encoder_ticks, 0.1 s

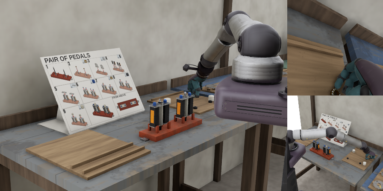R joints 69 84 17 39 -6 23 -20, 438 -654 805, 1 0 -100, 67 -74 0, 9, tips 17 28 107, 18 61 108, 6 44 74, -10 41 66, -21 39 59. Torso joints 736. Base. Camera -82 1117 1261, 40 -89 -24, -91 -41 1
2834,3000,2243,2488,1982,2312,1821,9,17,28,107,18,61,108,6,44,74,-10,41,66,-21,39,59,736,0,0,2048

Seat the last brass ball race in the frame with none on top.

2834,3000,2243,2487,1982,2312,1821,0,18,36,104,19,55,105,6,44,71,-10,41,63,-20,40,57,736,0,0,2048
